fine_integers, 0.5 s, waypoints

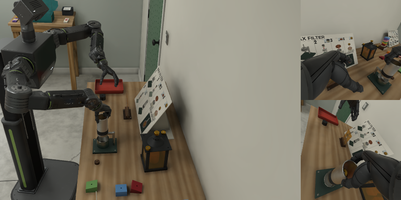R 480 -224 197, -2 -2 -100, 53 85 -3, 49, tips 13 10 105, 21 72 105, 6 72 105, -9 33 52, -17 33 47. L 459 31 252, 0 -71 -70, -100 -1 0, 72, tips 13 3 105, 18 -81 106, 3 -82 106, -11 -82 102, -24 -82 89. Base. Camera 762 -1342 1096, -3 83 -56, 99 9 7
48014,-22352,19663,-8610,-30102,442,4915,1300,1029,10451,2058,7226,10528,576,7182,10509,-854,3345,5205,-1737,3273,4719,45938,3083,25237,17617,-17495,7337,7169,1292,291,10475,1753,-8121,10555,328,-8157,10572,-1086,-8234,10200,-2354,-8235,8872,0,0,0

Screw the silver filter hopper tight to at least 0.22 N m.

48134,-22240,19744,-23526,-20712,9,3433,1438,3219,10042,1908,5805,10474,536,5775,10288,-841,3336,4887,-1734,3275,4411,46046,3011,25195,17627,-17495,7329,7237,1279,292,10472,1749,-8136,10552,331,-8173,10572,-1091,-8250,10198,-2342,-8261,8911,-8,1,-3
